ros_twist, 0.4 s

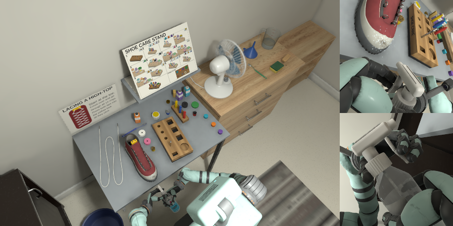R 283 40 79, -74 58 34, 45 80 -39, 11, tips 13 28 102, 18 60 105, 4 45 102. L 344 33 106, -28 -96 -8, -79 18 59, 39, tips 13 -13 105, 18 -63 105, 4 -67 105. Base. Camera 27 286 1505, 42 -35 -83, -61 -79 3

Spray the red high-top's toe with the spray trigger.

right_twist: {linear: {x: 0.000, y: 0.000, z: 0.000}, angular: {x: 0.00, y: 0.00, z: 0.00}}
right_gripper: {position: 0.001}
right_thumb: {thumb_x: 0.000, thumb_y: 0.000, thumb_z: 0.000}
right_index: {index_x: 0.000, index_y: 0.000, index_z: 0.000}
right_middle: {middle_x: 0.000, middle_y: 0.000, middle_z: 0.000}
left_twist: {linear: {x: 0.000, y: 0.000, z: 0.000}, angular: {x: 0.00, y: 0.00, z: 0.00}}
left_gripper: {position: 0.053}
left_thumb: {thumb_x: -0.001, thumb_y: 0.032, thumb_z: 0.001}
left_index: {index_x: 0.001, index_y: -0.031, index_z: 0.001}
left_middle: {middle_x: 0.001, middle_y: -0.030, middle_z: 0.001}
cmd_vel: {linear: {x: 0.000, y: 0.000}, angular: {z: 0.000}}
